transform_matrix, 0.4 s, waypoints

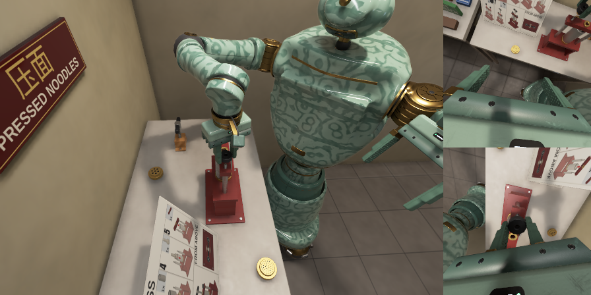R 498 -83 291, 0 0 -100, 94 -35 0, 35. L 388 249 378, 44 -30 -85, -62 -78 -5, 110. Base. Camera 806 177 734, -52 -47 -71, -67 74 0
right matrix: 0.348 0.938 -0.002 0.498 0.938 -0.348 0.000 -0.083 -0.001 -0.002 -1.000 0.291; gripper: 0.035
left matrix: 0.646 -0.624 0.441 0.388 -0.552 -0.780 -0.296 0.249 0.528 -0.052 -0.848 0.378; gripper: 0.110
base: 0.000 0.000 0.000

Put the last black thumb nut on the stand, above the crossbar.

right matrix: 0.351 0.937 0.002 0.497 0.937 -0.351 0.000 -0.083 0.000 0.002 -1.000 0.270; gripper: 0.029
left matrix: 0.645 -0.624 0.441 0.388 -0.552 -0.780 -0.296 0.248 0.528 -0.052 -0.847 0.378
